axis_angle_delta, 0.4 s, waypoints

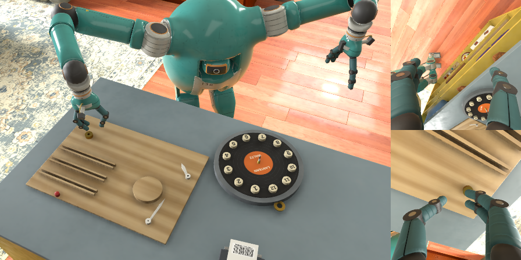R 315 -506 79, 0 2 -100, -16 -99 -2, 34, tips 0 -26 146, 12 25 147, -12 25 147. L 370 382 185, 0 0 -100, 100 -2 0, 126, tips 0 75 145, 12 -74 147, -12 -74 146. Base. Camera 1195 -354 986, -64 16 -75, 24 97 0

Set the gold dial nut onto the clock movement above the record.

right position: -1.5 -2.9 -2.7; rotation: -0.09 0.02 1.00 8.5; gripper: 3.4; thumb: 0.0 0.0 -0.1; index: 0.0 0.0 0.0; middle: 0.0 0.0 0.0
left position: 0.0 0.0 0.0; index: 0.0 0.1 0.0; middle: 0.0 0.0 0.0
base: 0.0 0.0 0.0
